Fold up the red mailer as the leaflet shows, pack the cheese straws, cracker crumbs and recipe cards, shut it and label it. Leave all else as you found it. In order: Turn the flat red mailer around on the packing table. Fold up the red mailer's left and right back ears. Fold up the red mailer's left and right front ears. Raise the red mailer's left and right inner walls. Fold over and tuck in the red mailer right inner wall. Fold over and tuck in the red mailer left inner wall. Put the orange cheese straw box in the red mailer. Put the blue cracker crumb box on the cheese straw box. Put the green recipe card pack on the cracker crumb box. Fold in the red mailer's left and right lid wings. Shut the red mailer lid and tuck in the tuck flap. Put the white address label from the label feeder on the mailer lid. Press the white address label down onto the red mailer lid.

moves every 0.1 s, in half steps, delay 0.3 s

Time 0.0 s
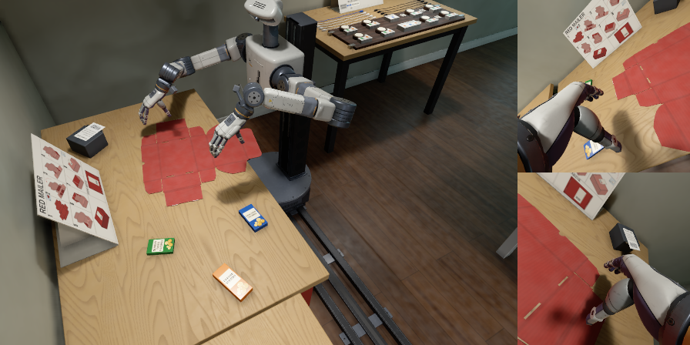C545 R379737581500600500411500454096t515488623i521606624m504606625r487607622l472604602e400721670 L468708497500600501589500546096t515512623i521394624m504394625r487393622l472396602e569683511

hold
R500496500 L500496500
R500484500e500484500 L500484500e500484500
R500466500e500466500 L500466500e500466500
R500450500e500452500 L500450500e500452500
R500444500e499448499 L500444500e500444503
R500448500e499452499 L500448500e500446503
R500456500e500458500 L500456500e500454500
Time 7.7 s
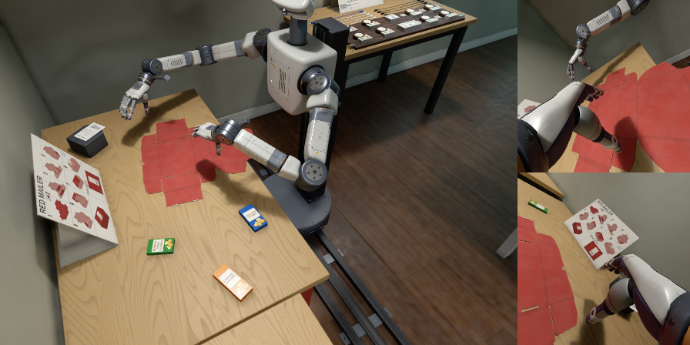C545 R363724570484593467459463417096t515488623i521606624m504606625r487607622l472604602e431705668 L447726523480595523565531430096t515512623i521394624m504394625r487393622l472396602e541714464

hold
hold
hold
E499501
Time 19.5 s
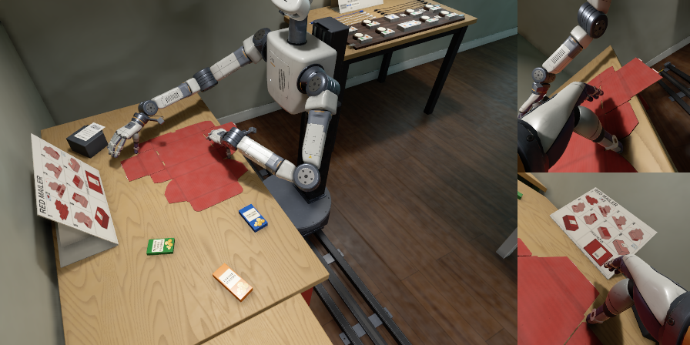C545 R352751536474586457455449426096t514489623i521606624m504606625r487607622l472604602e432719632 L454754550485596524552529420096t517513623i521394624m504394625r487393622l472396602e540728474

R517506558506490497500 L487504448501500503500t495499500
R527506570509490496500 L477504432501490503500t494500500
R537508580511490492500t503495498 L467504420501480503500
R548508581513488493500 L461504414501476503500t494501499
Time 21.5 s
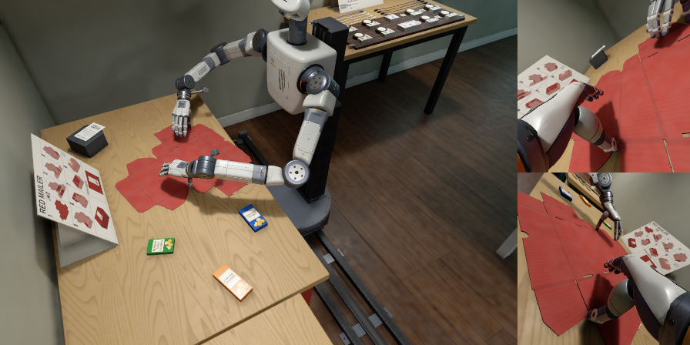C545 R413754579499595470497470405096t516493623i521606624m504606625r487607622l472604602e449713690 L412753500468593516584536458096t512510623i521394624m504394625r487393622l472396602e528723474

R538502493501488498500 L476504494501494503500t501499500
R521502495 L486504497t501498500
R508502497
R503500504 L498502490501498503500
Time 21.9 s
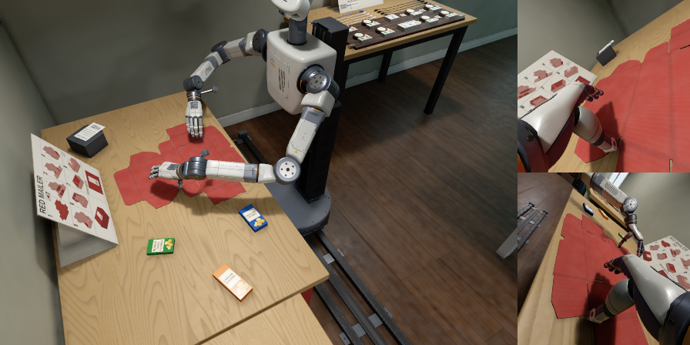C545 R428754578503596472511472405096t517493623i521606624m504606625r487607622l472604602e449712691 L403752497466593515586537463096t514510622i521394624m504394625r487393622l472396602e521722477

R503496508 L500498482501496503500t500499500
R503484508 L502486479
R502468505t499498500 L502468483499496502500
R500452504t497496500 L501452489t500503501
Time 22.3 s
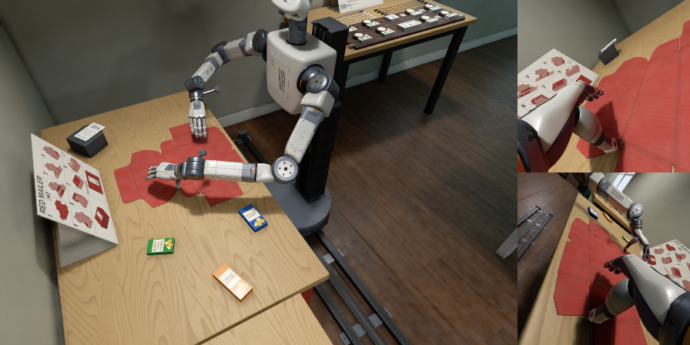C545 R431754578504596472513472405096t517493623i521606624m504606625r487607622l472604602e449712691 L401752496466593515586537465096t516508622i521394624m504394625r487393622l472396602e519722478

R501444503 L501444498t500504501
R500450500t498498500 L500450500
R498462499 L500460500t500501500
R500474500 L500474500
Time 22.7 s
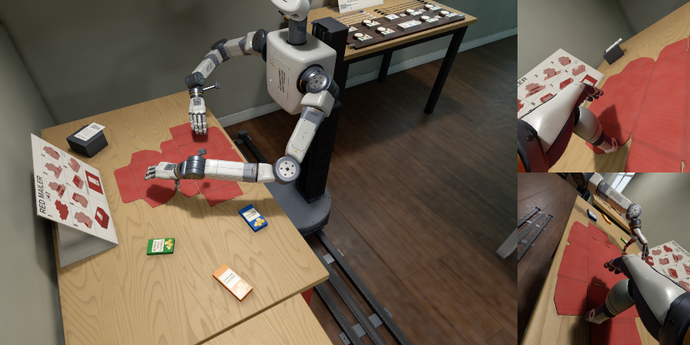C545 R431748579504596472513472405096t517490623i521606624m504606625r487607622l472604602e449709692 L402747493464592513587538468096t515509623i521394624m504394625r487393622l472396602e520720476

R500482500 L500480500
R500490500
hold
hold
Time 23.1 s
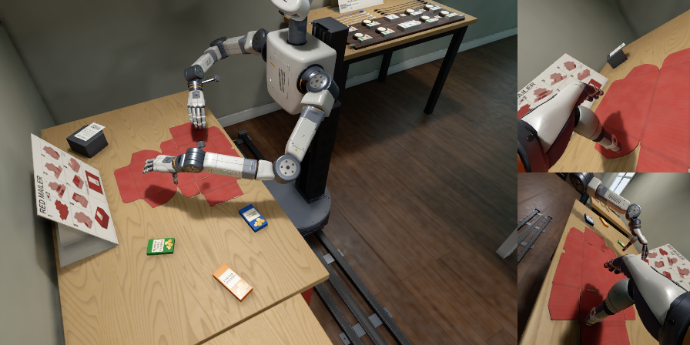C545 R431740579504596472513472405096t515488623i521606624m504606625r487607622l472604602e448707693 L402739493464593513587538468096t515512623i521394624m504394625r487393622l472396602e520717474

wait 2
Lm500501500
Li498500500m500515500r500508501l500501501
Li496500500m500547485r500538496l502520507
Li495500500m501555465r502563471l505552498
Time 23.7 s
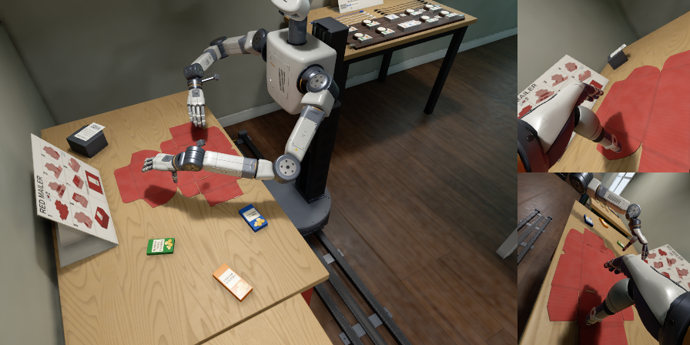C545 R431739579504596472513472405096t515488623i521606624m504606625r487607622l472604602e448706693 L402738493464592513587538468096t515512623i521394624m504394625r487393622l472396602e520717474

Lm502542453r502554450l507563471
Li498500500m502518464r502527451l505542452
Lr501505472
Ll500500482
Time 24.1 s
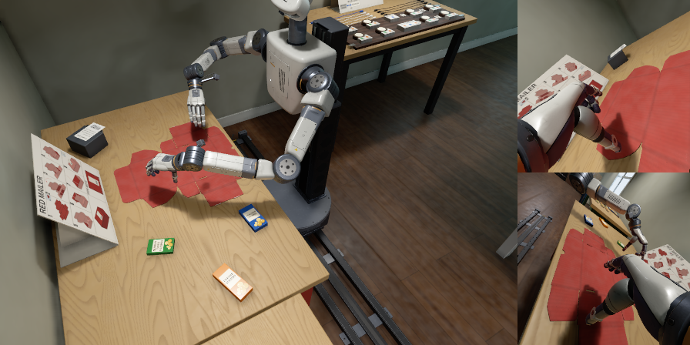C545 R431739579504596472513472405096t515488623i521606624m504606625r487607622l472604602e448706693 L402738493464592513587538468076t515512623i517395624m505446601r488447606l475434607e520717474

hold
Rm500499500 Lm500500499r500500499l501500498
Ri498500500m500485500r500492501l500499501
Ri496500500m500453485r500462496l502480507
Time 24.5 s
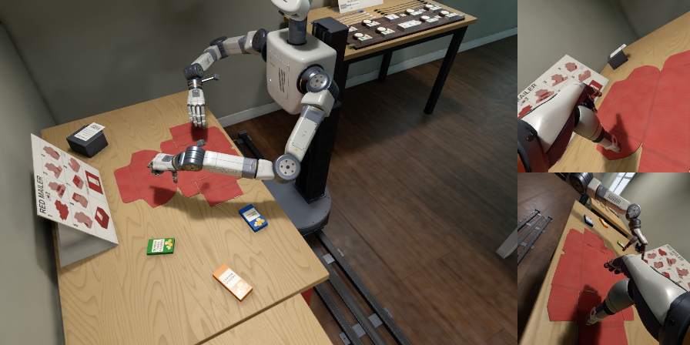C545 R431739579504596472513472405096t515488623i521606624m504606625r487607622l472604602e448706693 L402738493464592513587538468072t515512623i516395624m506456575r490460567l478462561e520717474

Ri495500500m501445465r502437471l505448498
Rm502458453r502446450l507437471
Ri498500500m502482464r502473451l505458452
Rr501495472
Rl500500484
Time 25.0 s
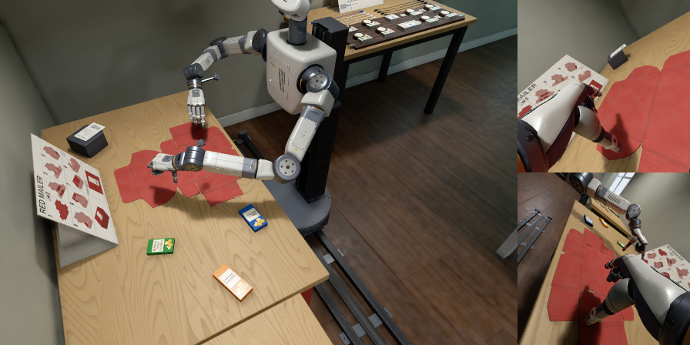C545 R431739579504596472513472405080t515488623i517606624m504562611r487567616l474581609e448706693 L402738493464592513587538468072t515512623i516394624m506456574r490460566l479462560e520717474

Rl501500498
R500496500m500500499r500500499l501500498 L498496499e499492497
R500486500e499482502 L500486500e499480497
R500470500e499466502 L500468500e501466498
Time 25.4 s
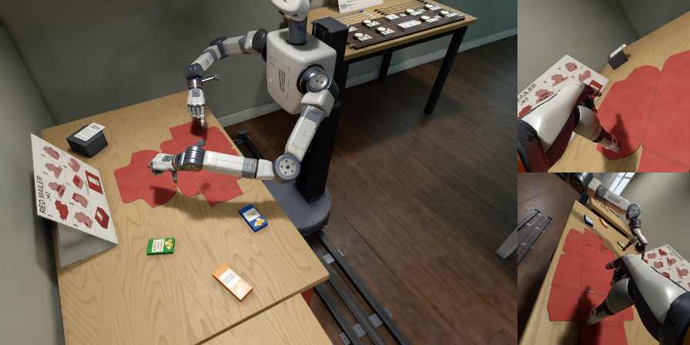C545 R431739579504596472513472405071t515488623i516605624m506544575r490540567l478538562e448706693 L402738493464592513587538468072t515512623i516394624m506456574r490460566l479462560e520717474

R500454500e500454500 L500454500e500456500
R500444500l500501499e498450499 L500444500e498450499
R500442500e498450499 L500444500e499450497
R500452500e500454500 L500450500e501454498
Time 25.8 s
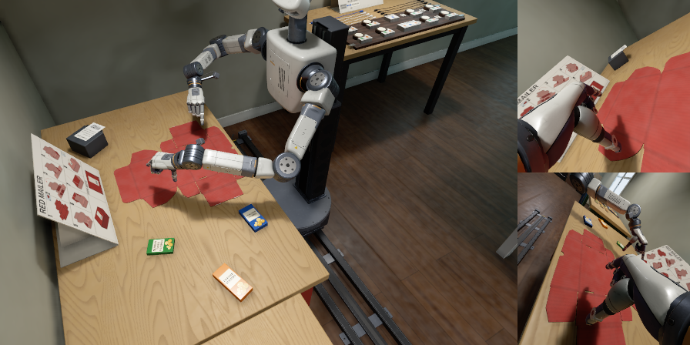C545 R431736579504596472513472405072t515488623i516605624m506544574r490540566l479538561e447703693 L402735493464593513587538467072t515512623i516394624m506456574r490460566l479462560e520713473

R500454500e500456500 L500454500e500454500
R500456500e500454500 L500454500e500454500
R500454500e500454500 L500454500e500454500
R500456500e500454500 L500456500e500456500
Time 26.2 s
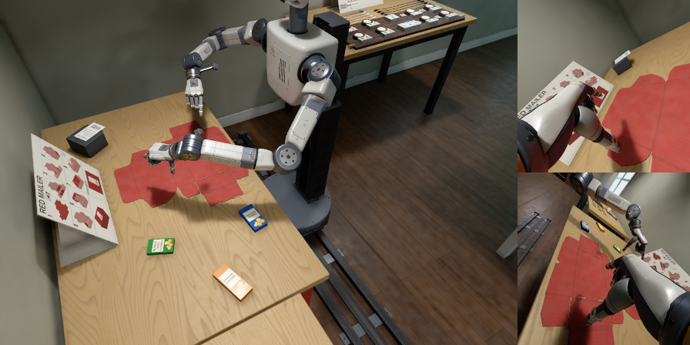C545 R431725579504596472513472405072t515488623i516606624m506544574r490540566l479539560e447693693 L402724493464592513587538468072t515512623i516394624m506456574r490460566l479462560e520703473

R500460500e500458500 L500460500e500458500
R500472500e502462501 L500472500e501464503
R500486500 Le501478503
hold
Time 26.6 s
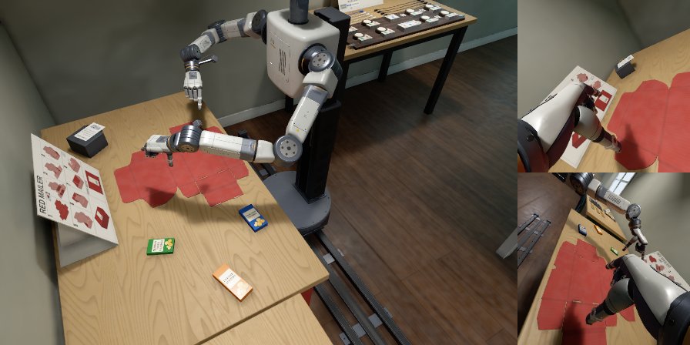C545 R431716579504596472513472405072t515488623i516606624m506544574r490540566l479539560e447684693 L402714493464592513587538467072t515512623i516394624m506456574r490460566l479462560e520694473

hold
hold
hold
hold
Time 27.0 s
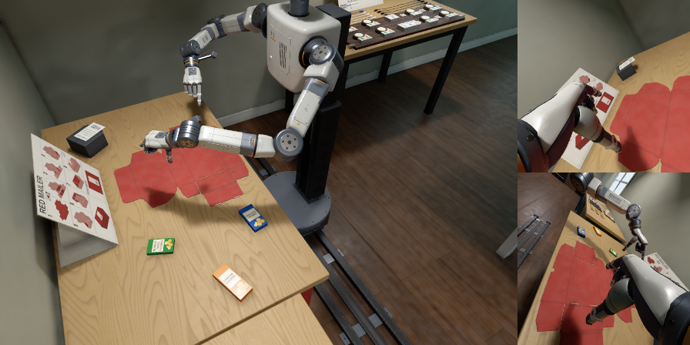C545 R432712579504596472513472405072t515488623i516606624m506544574r490540566l479539560e447679693 L402711493464593513587538467072t515512623i516394624m506456574r490460566l479462560e520689473

R477514492502498501500t500511501i500489501 L515514497499510497500t500489501i499511501
R449530485506494501500 L531534492495520493500
R423548476508492502500t500513500i500487500 L549556483490530488500t500487500i500513500
R410558469510490503500t500509496i499487489 L558566480489536486500t500490497i500513490
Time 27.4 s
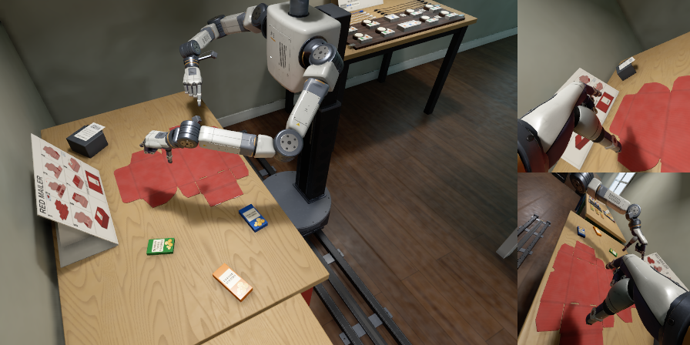C545 R431712579504596472513472405071t515488623i516605624m506544574r490540566l479539560e447679693 L402711493465593513586538467071t515512623i515395624m506456574r490460566l479462560e520689473

R402564467510490503500t500511490i500486484 L565572480490540484500t500489490i501514484
R399564468510490503500t501513483i501489484 L564570481489540483500t501487483i501511484
R401564469510490503500t501511486i501497493 L563572483488538485500i501503493
R404568468512490504500t500504492i501497498 L557576485489536486500t500496492i500503497
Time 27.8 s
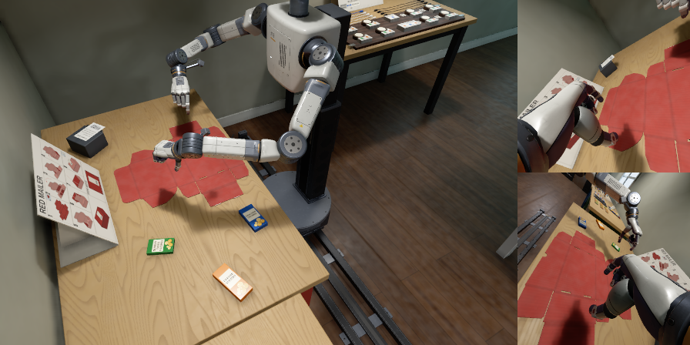C545 R416722574505597478519477405044t515505622i515584620m506544574r490540566l479539560e443686682 L412722490475596514580528447044t515495623i515415620m506456574r490460566l479462560e523690472

R414576471510492503500t499501500i500498499 L547584488493530487500t499499500l500499499
R427586476508494502500t500507498i501491497m500500497r500501498l500500498 L536588492494522490500t500493500i501508497m500500498r500499498l500499498
R456586484505496503500t500504499i500499499m500499500r500500499l500499500 L522580498497514494500t500497499i501503499m500500499r500500499l500500499
R483574493t501507497i501496499m500500498r500501498l500500498 L508562502t501493497i501506498m500500498r500500498l500500498
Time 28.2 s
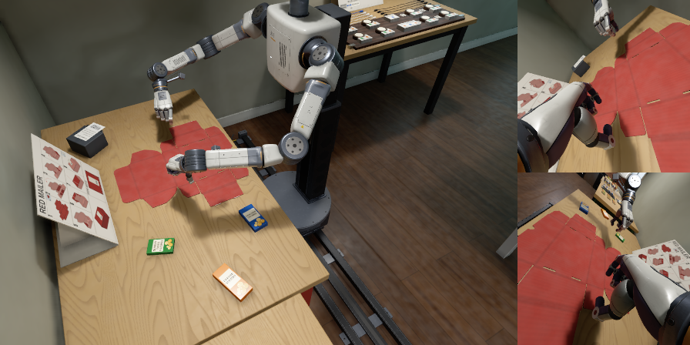C545 R396736568505599485527484405029t516516607i516577608m506544574r490540566l479539560e436691663 L425737486488599512566516426030t516484607i516423608m506456574r490460566l479462560e525692472

R498556499t500497500i499504501m500500502r500500501l500500501 L500544504498500499500t500502499i499496501m500500501r500500501l500500501
R500536500 L498530504
R500518500 L500516500
hold
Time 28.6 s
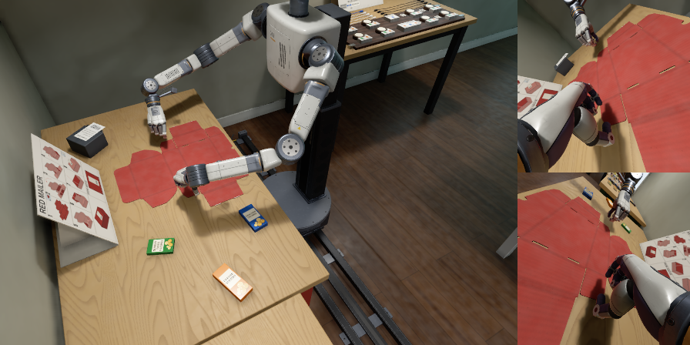C545 R389752565505599488529487405021t516522606i517573606m506543573r490540565l478539558e434695648 L429752486493599511560513421021t516479606i517429606m506456573r490460565l479461558e523696476

hold
R500500500
hold
hold
R499520497 L499518502
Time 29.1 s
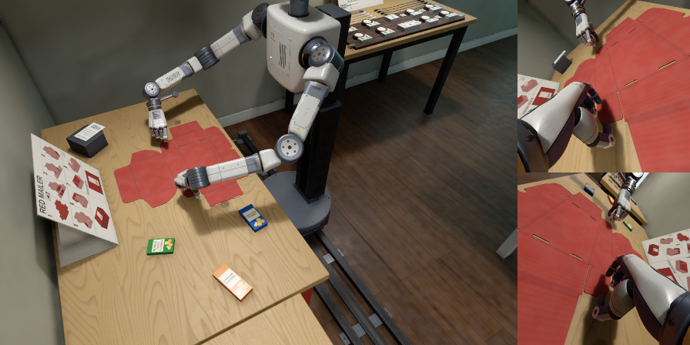C545 R389755565504599488529487405027t516518607i516576607m506544575r490540566l478539560e435696647 L429755486493599510560512421027t516482607i516424607m506456574r490460566l478461560e522697477

R500536496502500501500 L498534504
R500538496 L497536505
R499524497 L496524503
R503512495e497498496 L497510505
R505502491 L497504510t499500500e496496498
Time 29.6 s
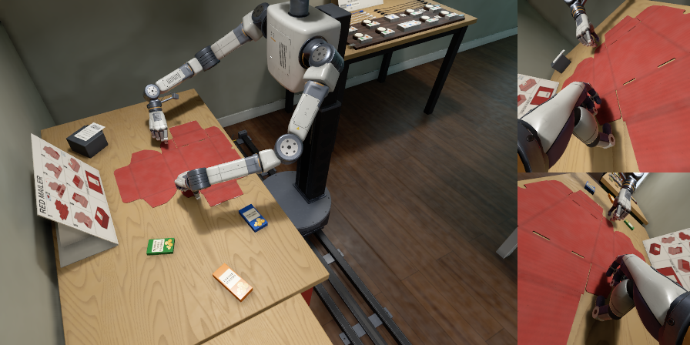C545 R389758565504599488529488405027t516518607i516576607m506544575r490540566l478539560e436698645 L429758486493599510560512421027t516482607i516424607m506456574r490460566l478461560e521698479

R506502489 L494504512e496496500
R504502488 L493502510
R502500492 Lt500501500
R502498496 L498500504t501500500
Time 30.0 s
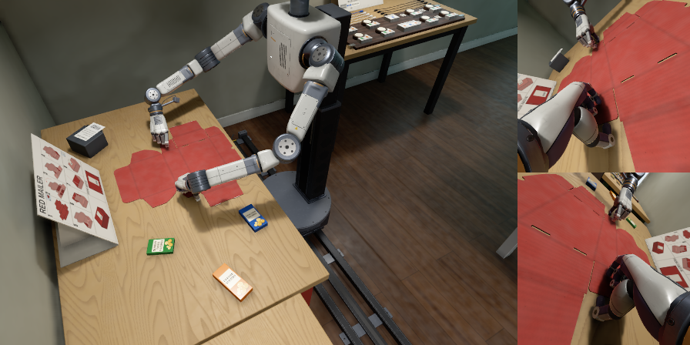C545 R389761564503599489529488405027t516518607i516576607m506544575r490540566l478539560e435698643 L428761488493599510560512421027t516482607i516424607m506456574r490460566l478461560e520698480

R502486496 L497488505
R503472495t500501499 L497474505
R505462491 L495462509t501499499
R506460488 L494458512
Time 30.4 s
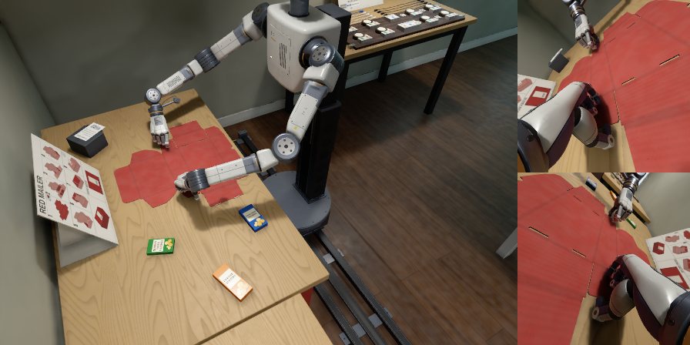C545 R389761562503599489529488405028t516517607i516576607m506544575r490540566l478539560e435698643 L427761489493599509560512421028t515483607i516424607m506456574r490460566l478461560e519698480

R509462482 L491460518
R511464479t501502499 L489464521t501498498
R513466475 L487468525
R515470472 L485470528t500498499
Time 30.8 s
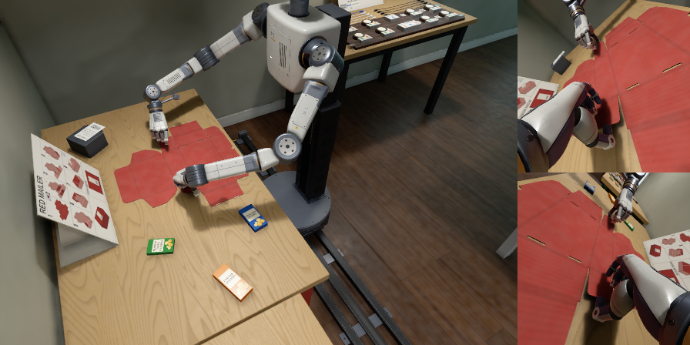C545 R390755561503599489529488405028t516516607i516576607m506544575r490540566l478539560e435696645 L427755490493599509560512421029t516484607i516424607m506456574r490460566l478461560e521697478

R517476468 L482474534t500498499
R518480466 L482480535
R519490463 L480490539
R519500460498504499500 L480500539502498501500
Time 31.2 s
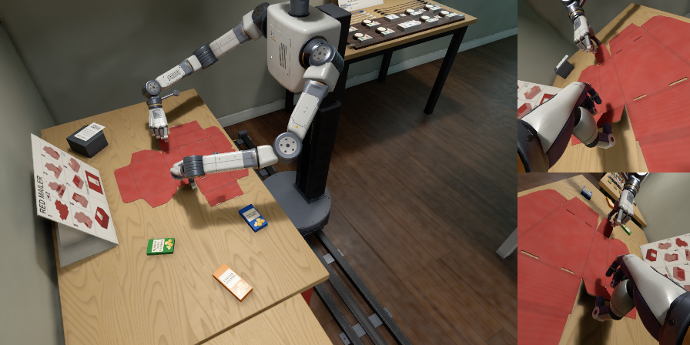C545 R392748557503599489529488405027t516518606i516576607m506544575r490540566l478539560e433694645 L425748493493599509560512421027t517482606i516424607m506456574r490460566l478461560e520695477

R518510457495516497500 L477512540504486505500t500501500
R515524458488528496500 L475516535510472507500
R513536462487532495500 L477522531512468511500t499502500
R512544468486530497500t499495501 L476524528512472511500t499501500e520526508
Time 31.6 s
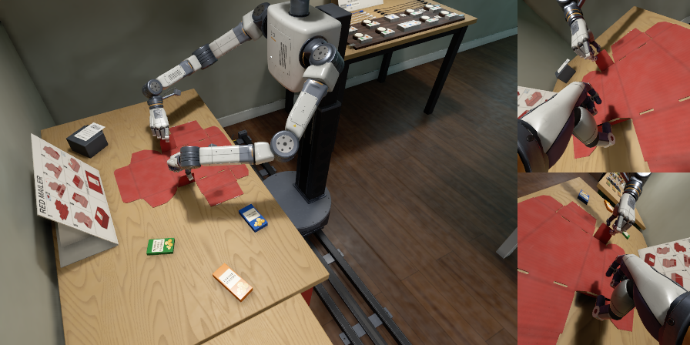C545 R395744551503599488528488405026t516519606i516576607m506544575r490540566l478539560e433694642 L421745501493599510561512421026t517481606i516424607m506456574r490460566l478461560e517695479

R509538471483528498500t499496501 L478528525510474512500t499501500
R508530477482526500500t499497501e523528512 L484528521510474512500
R508530484482522500500 L493532517509476514500t500501500
R506532488484520501500 L494532511507480513500
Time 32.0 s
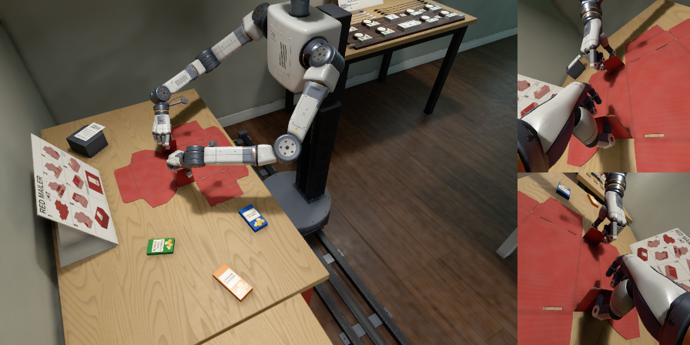C545 R398749542502598480509480402026t517519606i516576607m506544575r490540566l478539560e437700643 L417748507484598514573521435027t516482606i516424607m506456574r490460566l478461560e521700481

R503532490486518502500 L495532506507482513500
R501528494486516502500 L495528504507484513500
R499516497t500501500 L499518502504490509500t501501500
R500506500
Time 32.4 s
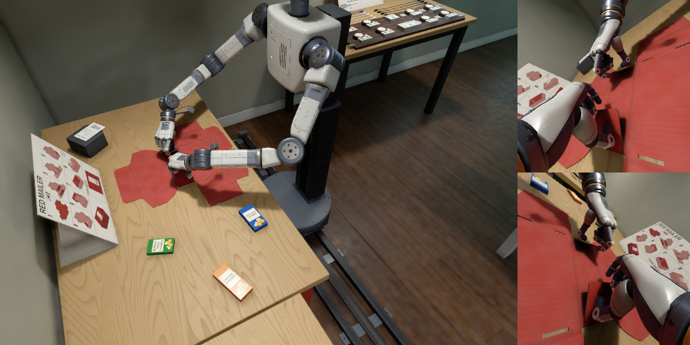C545 R400754538498595469493469405029t516516607i516576607m506544575r490540566l478539560e442705645 L414754511474595517581531450027t515482606i516424607m506456574r490460566l478461560e525706484

hold
R498500499 L498500499
R499466502503494499500t501500499 L501468498497506496500
R496428507507488499500 L504428493497512494500
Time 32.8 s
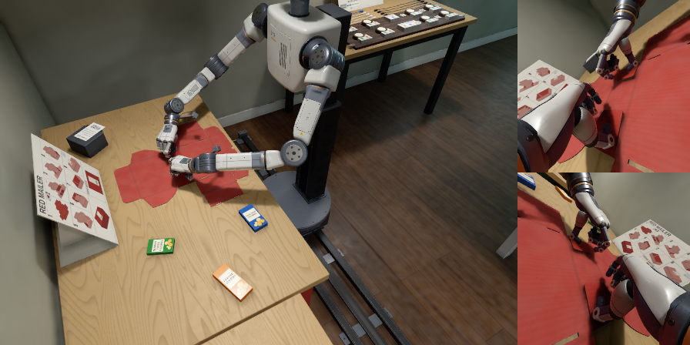C545 R400757538495593463487463408028t515517607i516576607m506544575r490540566l478539560e445709646 L413757511467593518582538457027t515482606i516424607m506456574r490460566l478461560e528709486

R493402514514484498500 L507402486493518487500
R495408527521482499500 L518408482490520481500
R514436555519480499500 L553436480490520484500t500499500
R537468585516478499500 L592468480492520489500
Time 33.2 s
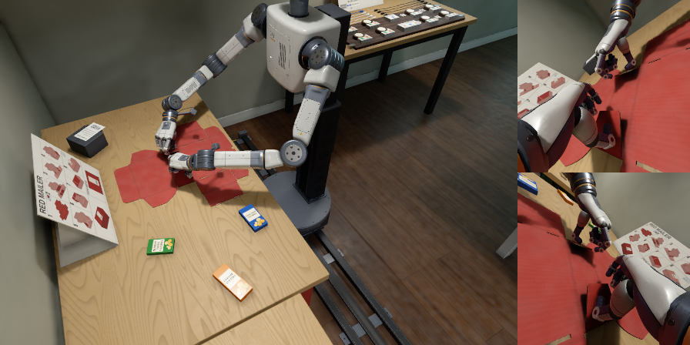C545 R399751538497594465490465407027t516517606i516576607m506544575r490540566l478539560e442706647 L413751511469594517581535453028t517483607i516424607m506456574r490460566l478461560e528707483

R557490604512478499500e509476595 L617490484493522492500
R563494605509480500500 L620494490493522492500
R567506600509480500500 L619504496495520493500e586478464
R571516593509482500500 L617516505497518494500e590478470
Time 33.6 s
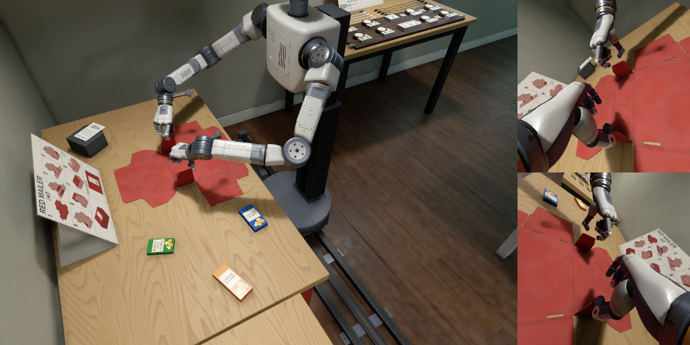C545 R402738549501597477503477403027t516518606i516576607m506544575r490540566l478539560e437697655 L424738507481597514577524441027t517482607i516424607m506456574r490460566l478461560e531698474

R577528585507482499500 L616528511497516494500
R584534582504484500500 L614534519497516494500
R586540578504486500500 L614540523497514494500
R580544571504488500500 L607544524497512496500
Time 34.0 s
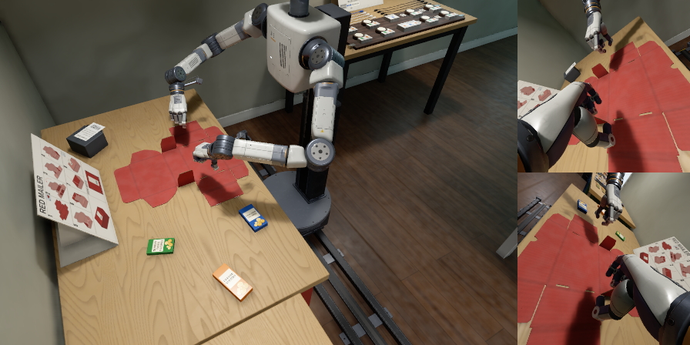C545 R415738569502599483516483403027t516518606i516576607m506544575r490540566l478539560e442693674 L448738506487598512569517430027t517482607i516424607m506456574r490460566l478461560e549694467

R562548555504490500500 L581548517499510497500
R541550535503492499500 L551548511499508497500
R519544516 L522542505
R506536505 L506536501
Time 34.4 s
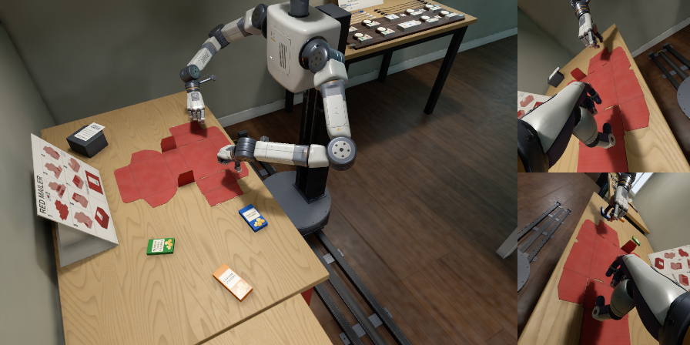C545 R432746585503599487526486404027t516518606i516576607m506544575r490540566l478539560e450689689 L471746510491599510562513423027t517482607i516424607m506456574r490460566l478461560e566691465

R500520500 L500520500
L500508500
R500500500
hold
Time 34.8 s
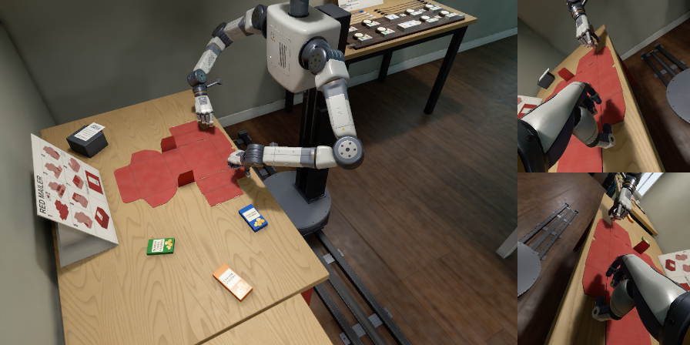C545 R437754590504599488529487405027t516518606i516576607m506544575r490540566l478539560e453690692 L477754511493599510560512421027t517482607i516424607m506456574r490460566l478461560e570691466

hold
hold
R499518497 L499518502
R499534497 L500534504
R501536498 L500536504
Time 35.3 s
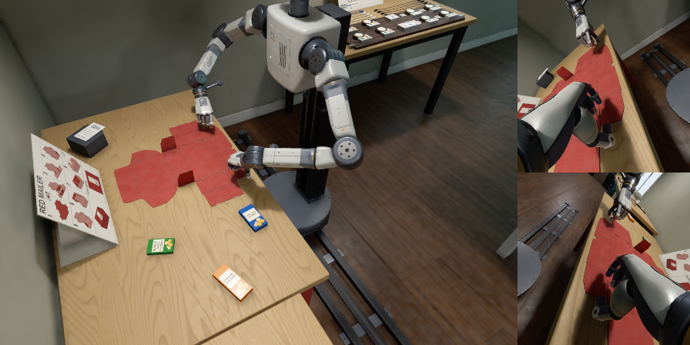C545 R437755590504599488529487405027t516518606i516576607m506544575r490540566l478539560e453690691 L478755511493599510560512421027t517482607i516424607m506456574r490460566l478461560e570692466

R501522498 L499522502
R503510495 L497510505
R506504489 L496504512
R506502488t499500500 L495502513
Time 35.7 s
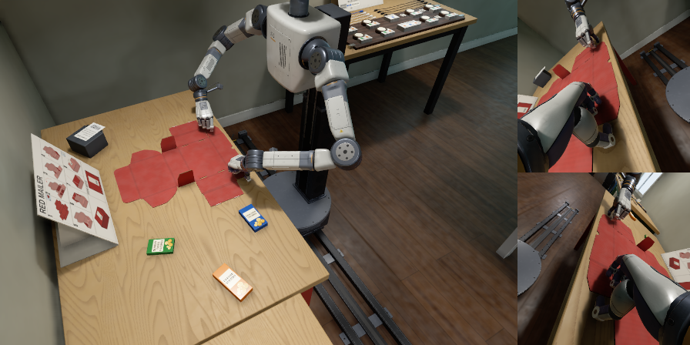C545 R437761589504599488529487405027t516518606i516576607m506544575r490540566l478539560e454693690 L477761512493599510560512421027t517482607i516424607m506456574r490460566l478461560e569694467

R506502489 L494502511t500501500
R503500495 L495500506
R503498495500500500500 L497498505
R503486495t501501500 L497486505
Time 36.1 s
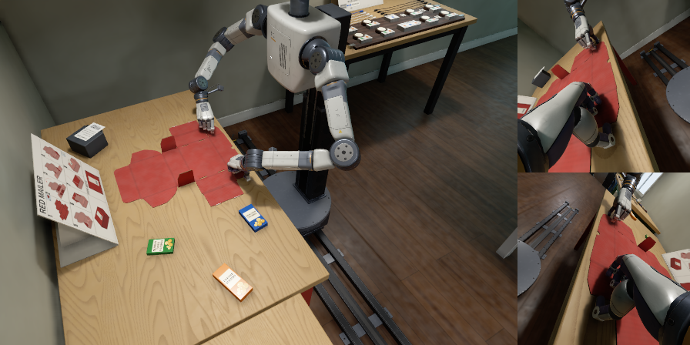C545 R438761588504599488529488405027t516517606i516576607m506544575r490540566l478539560e454694689 L477761513493599510560512421027t516482607i516424607m506456574r490460566l478461560e568695468

R503472495 L497472505t499498499
R504462493 L495462509
R506462488e488484501 L494462512
R508462484 L491462518t500497499
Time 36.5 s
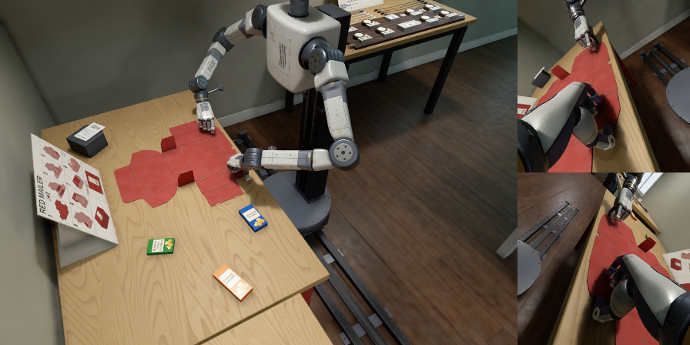C545 R438760587503599489529488405029t516516607i516576607m506544575r490540566l478539560e453694689 L476760514493599510560512421029t516485607i516424607m506456574r490460566l478461560e568695468

R511462479t501503498 L489462521
R513466475 L487464525
R515470472 L483468529
R517476468t500502499 L482474531t501497499
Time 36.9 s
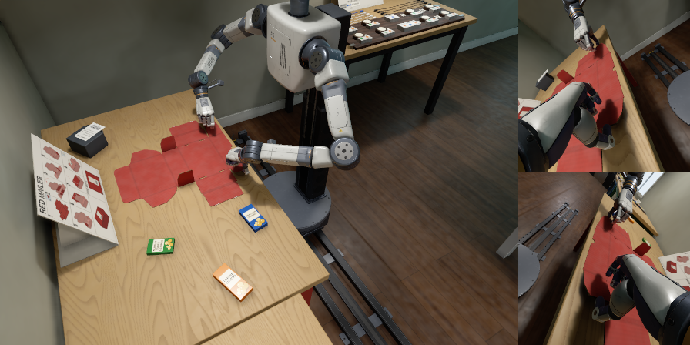C545 R439752585503599489529488405029t516516607i516576607m506544575r490540566l478539560e452691689 L475752516493599510560512421029t515484607i516424607m506456574r490460566l478461560e568693466

R518480465 L482480535
R519490463 L481490537t500498499
R519498460498502499500 L480500539502496501500
R517510459495514497500t500499500 L476512537505484503500t500501500
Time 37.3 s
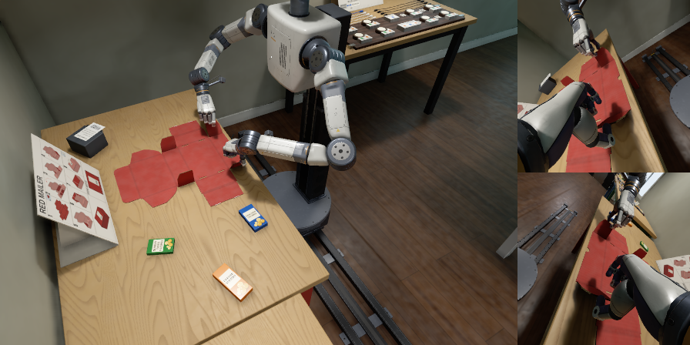C545 R442746580503599489529488405026t516519606i516576607m506544575r490540566l478539560e450691687 L473746521493599509560512421026t516482606i516424607m506456574r490460566l478461560e565694466

R515522458488528496500t500498501 L474522536510472507500
R511534461487534495500t500496501 L476532533512468511500t500504501
R510542464485530494500t500494502 L479542527512470511500t500507502
R508536468483526498500t500495501 L478536525511474513500t500505501
